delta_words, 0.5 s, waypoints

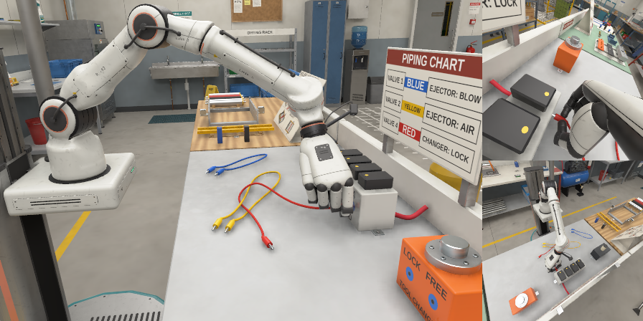R 231 420 787, 19 97 18, 7 17 -98, 0, tips 24 52 154, 26 80 156, 9 64 89, -14 61 79, -31 60 72. Base. Camera 460, -1 34 94, 100 3 0

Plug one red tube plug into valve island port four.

R right 16 up 4 away 7 tipaway 0 open 1t504523487i505477486m500500500r500500500l501500500 B500500500
